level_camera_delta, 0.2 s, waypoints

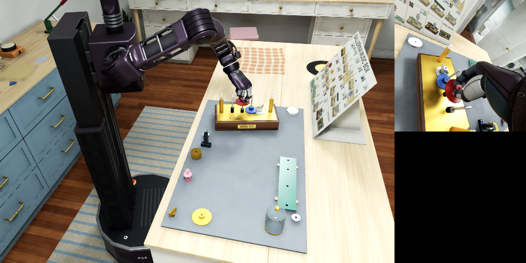R 147 700 1043, 0 100 0, 68 0 -73, 8, tips 12 29 105, 21 47 106, 5 52 105, -9 36 47, -18 35 43. Base. Camera 1704, -3 64 77, 100 5 0

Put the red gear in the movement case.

R499503501500500500492t501511497i499495498m500494498r500499500l500500500 B500500500
